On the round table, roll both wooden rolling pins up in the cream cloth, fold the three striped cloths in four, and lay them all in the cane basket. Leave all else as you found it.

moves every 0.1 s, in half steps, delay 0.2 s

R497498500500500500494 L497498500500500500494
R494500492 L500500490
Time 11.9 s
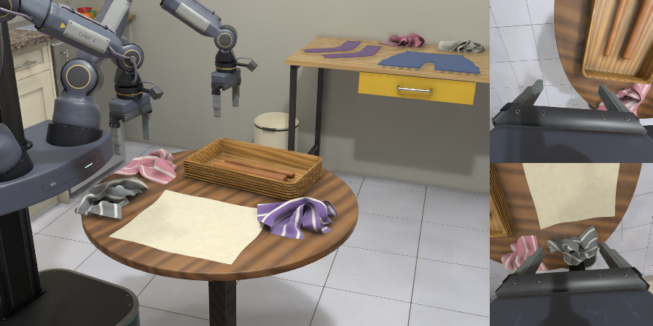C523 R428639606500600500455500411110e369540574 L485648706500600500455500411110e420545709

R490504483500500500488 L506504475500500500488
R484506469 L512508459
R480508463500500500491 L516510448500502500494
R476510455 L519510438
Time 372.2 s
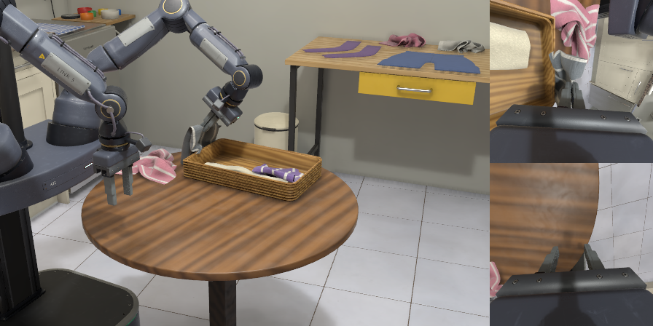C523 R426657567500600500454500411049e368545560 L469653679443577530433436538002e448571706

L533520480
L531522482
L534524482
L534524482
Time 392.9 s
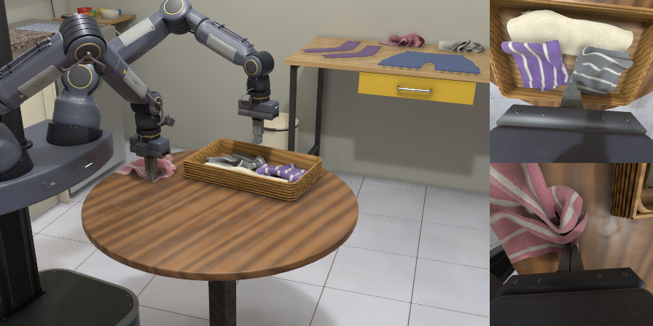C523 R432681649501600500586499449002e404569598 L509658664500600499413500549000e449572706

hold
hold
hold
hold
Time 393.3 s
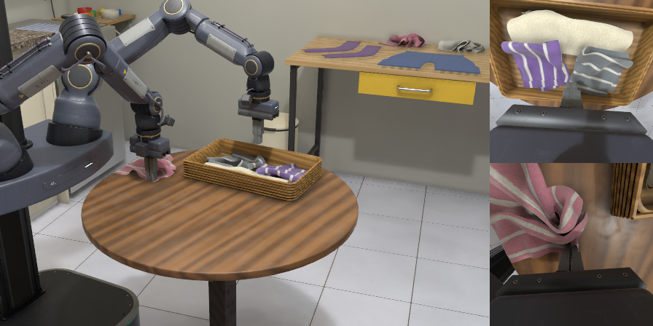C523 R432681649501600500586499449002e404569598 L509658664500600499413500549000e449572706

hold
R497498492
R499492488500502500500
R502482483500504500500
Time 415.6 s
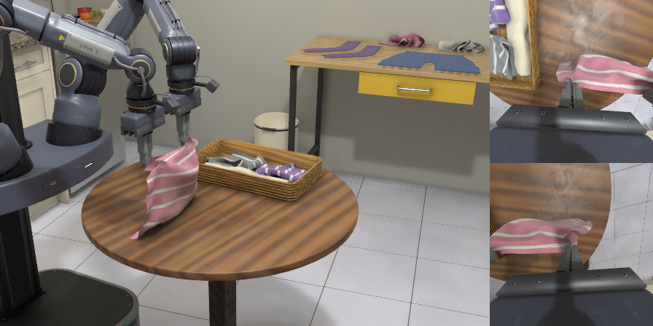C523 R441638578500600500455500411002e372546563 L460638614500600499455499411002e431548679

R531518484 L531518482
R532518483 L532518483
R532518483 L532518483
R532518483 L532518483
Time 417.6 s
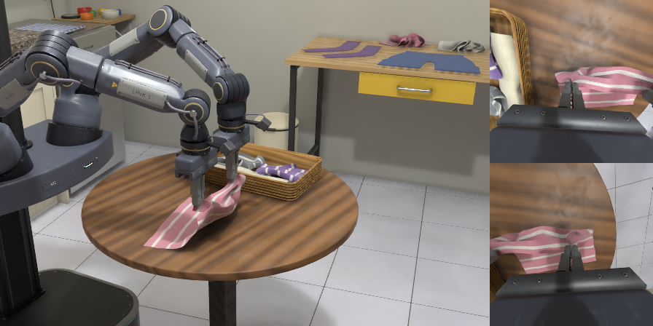C523 R472657561500600500455500411002e398571561 L491657597500600499455499411002e448573658

hold
L498498501
hold
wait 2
R494500502 L491500502
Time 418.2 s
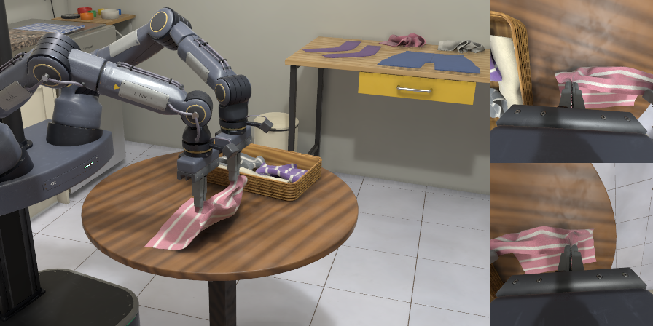C523 R473658561500600500455500411002e399572561 L492658597500600499455499411002e448573657

R488500501500498500500 L485500504500498500500e502500506
R483500500500494500500 L478500504500496500500
R481500502500494500500 L474500505500494500500
R480500503500494500500 L469502506500492500500
R477500502500494500500 L469500506500492500500
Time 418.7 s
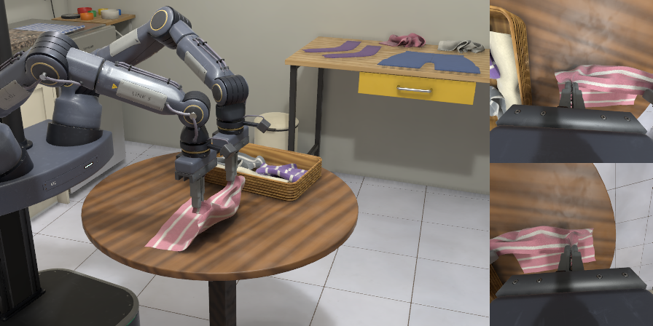C523 R471658561500600500456500410002e398571560 L490658597500600499456499410002e448573659

R476502501500492500500 L468502507500494500500
R474504502500492500500 L466502505500494500500
R475504504500494500500 L466504508501494502500
R474504505500496500500 L466504508501494502500
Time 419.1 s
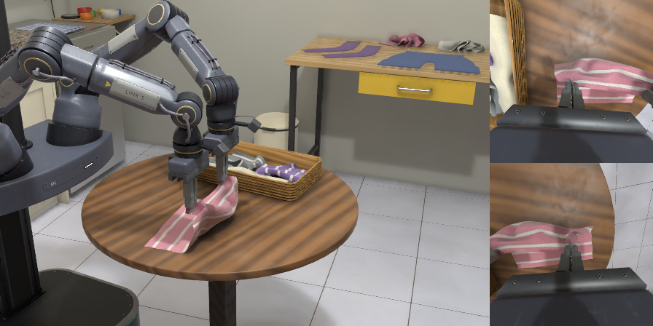C523 R467659561500600500461500408002e395568559 L484659598500600499461499408002e446569660

R474506505500496500500 L467506510500496500500
R473510508 L469510508
R472514509500498500500 L468516511500498500500
R470518510500498500500 L468518511500496500500
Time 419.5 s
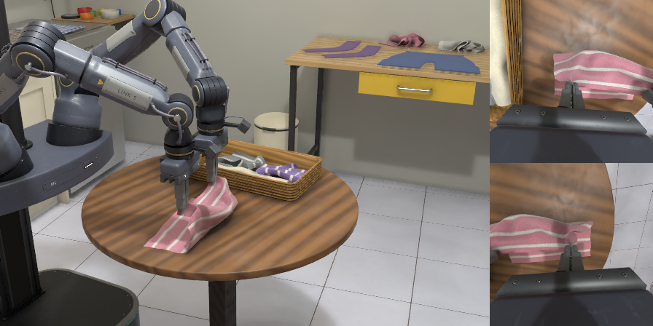C523 R462660562500600500464500407002e392565558 L477660600500600500464500407002e444565662

R472522509500498500500 L470520510
R474522509500498500500e494502489 L472522509
R476522508500498500500 L473522508
R478522507 L476524508500498500500
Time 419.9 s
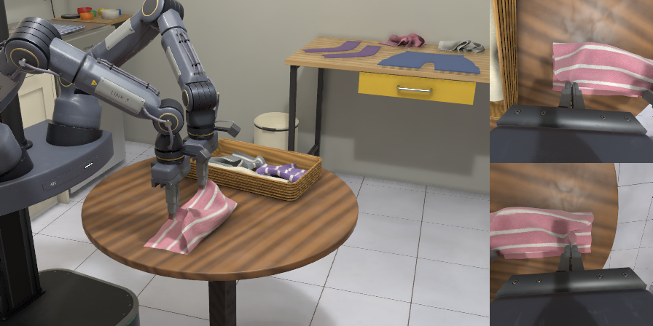C523 R456664564500600500466500406002e390564557 L471664602500600500466500406002e443563662

R480524507 L479524508
R482526506 L480526507
R484526505500498500500 L482526506
R485522504 L484524505
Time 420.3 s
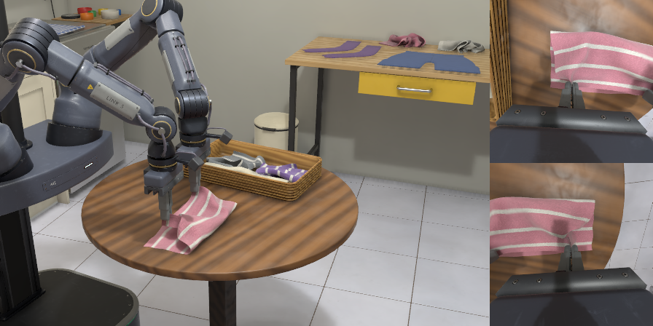C523 R452669565500600500467500406002e389564556 L466669603500600500467500406002e443563662

R486520505 L486520505
R489518506 L488518504e507510500
R491516504 L491516504
R491516504 L492516503
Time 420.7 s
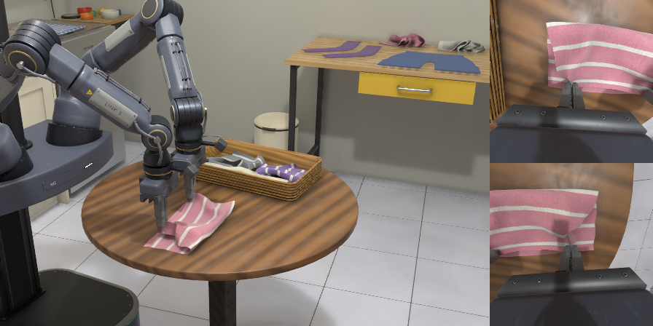C523 R449674566500600500467500405002e390565556 L463674604500600500467500406002e443564660

R492516503 L492514503
R494514502 L491512502
R494510502 L494510502
R494506502 L495508504500498500500
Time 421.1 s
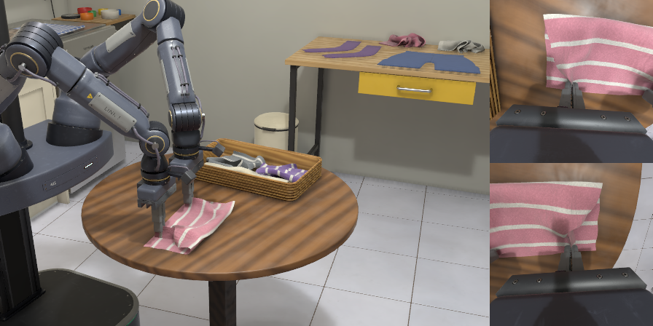C523 R448678567500600500468500405002e391566556 L462678605500600500467500406002e444566660

hold
R498500501 L498500501
hold
hold
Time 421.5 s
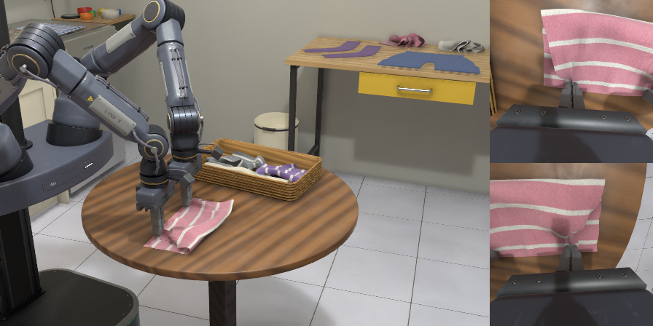C523 R447680567500600500467500405002e391566556 L461680605500600500468500405002e444566659

R497500500 L497500502
R496502501 L494502505
R493504500 L492504506
R493504500 L492504506
R496504501 L494504505
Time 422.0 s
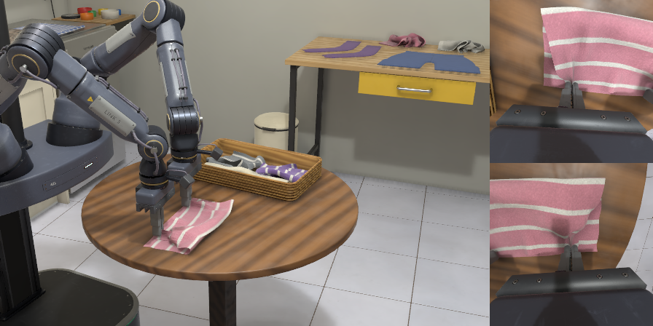C523 R447680567500600500467500405002e391567556 L460680605500600500468500405002e444566659

R497504500500500500510 L497504502500500500510
R499504498500500500507 L498504504500500500507
R496500495500500500512 L499500506499500498512
R496500495 L500500507
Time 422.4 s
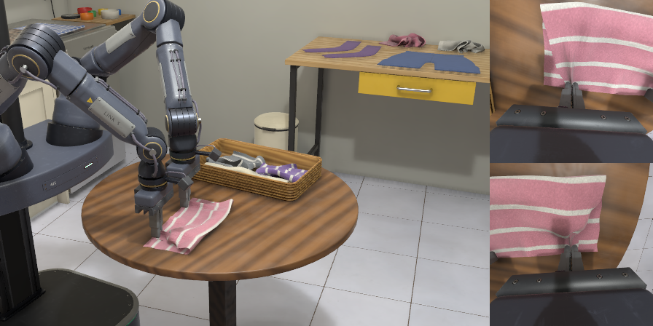C523 R446681567500600500467500405003e392567556 L460681606500600500468500405002e444566659

R495500494500500500508 L502500506500500500507
R495500494 L502500509
R495500494500500500507 L502500509500500500506
R495500494 L500500507
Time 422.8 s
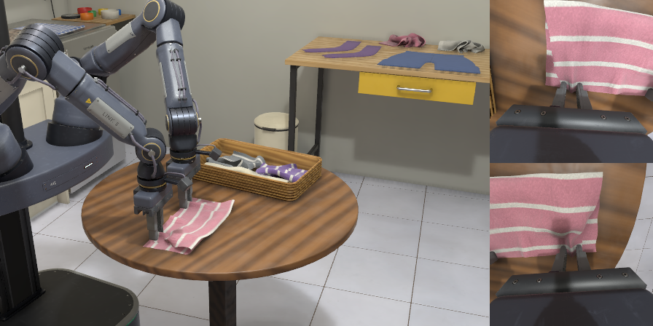C523 R446681565500600500468500405019e391567555 L460681607500600499468499405019e444566660

R497500492500500500506 L500500507500500500505
R497500492 L500500507
R497500492500500500505 L502500509500500500506
R495500494 L502500509
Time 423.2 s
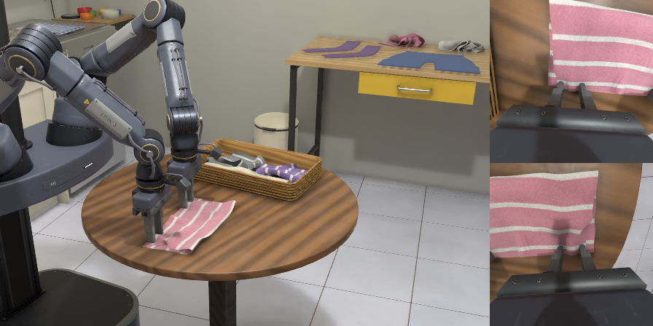C523 R445681564500600500468500405030e390567554 L460681609500600499468499405029e444566661

R496500495500500500505 L500500507500500500505
R496500495 L500500507
R497500492500500500506 L502500509500500500506
R497500492 L502500509
